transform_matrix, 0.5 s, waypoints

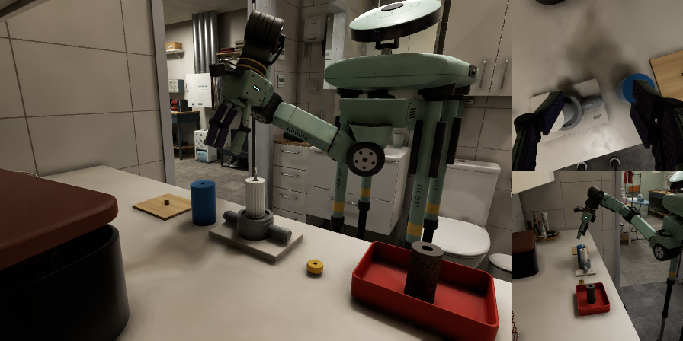R 718 -91 198, 41 -6 -91, -15 -99 -1, 74. Base. Camera 1092 362 297, -69 -67 -26, -70 72 0
matrix: 0.900 -0.154 0.407 0.718 -0.143 -0.988 -0.056 -0.091 0.411 -0.008 -0.911 0.198; gripper: 0.074
base: 0.000 0.000 0.000

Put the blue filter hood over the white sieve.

matrix: 0.867 -0.313 0.388 0.730 -0.288 -0.950 -0.125 -0.167 0.408 -0.003 -0.913 0.143; gripper: 0.085
